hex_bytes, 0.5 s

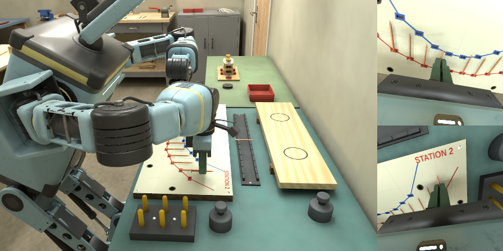R 27 509 736, 0 100 0, -7 0 -100, 3. L -43 510 1020, 0 100 0, -7 0 -100, 3. Base. Camera 1406, -1 45 89, 100 2 0

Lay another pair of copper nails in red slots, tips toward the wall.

7C3809861800800800FFF7C47F985B800800800FFF800800800
